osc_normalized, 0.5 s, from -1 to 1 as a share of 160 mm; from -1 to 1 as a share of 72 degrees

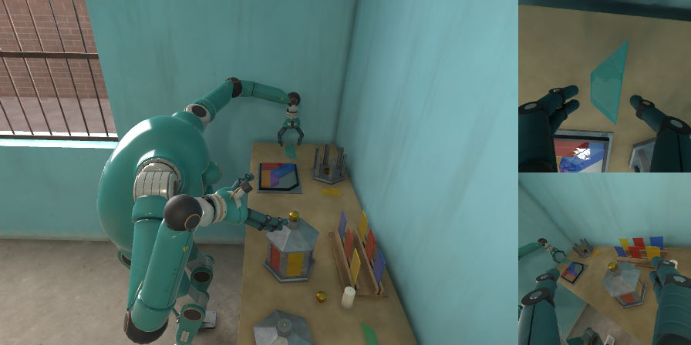R 344 -322 1157, 67 66 -34, 52 -75 -41, 126, tips 0 -75 146, 12 74 147, -12 74 147. L 487 554 882, 0 -2 -100, 100 3 0, 73, tips 0 46 146, 12 -45 146, -12 -45 147. Base. Camera 332 -951 1627, 0 85 -53, 100 1 2

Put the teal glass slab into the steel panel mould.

[0.000, 0.000, 0.000, 0.000, 0.000, 0.000, -1.00, 0.000, 0.000, 0.000, 0.000, 0.000, 0.000, 0.000, 0.000, 0.000, 0.000, 0.004, -0.021, 0.000, 0.000, 0.000, -0.17, 0.000, 0.000, 0.000, 0.000, 0.000, 0.000, 0.000, 0.000, 0.000, 0.000, 0.000, 0.000]
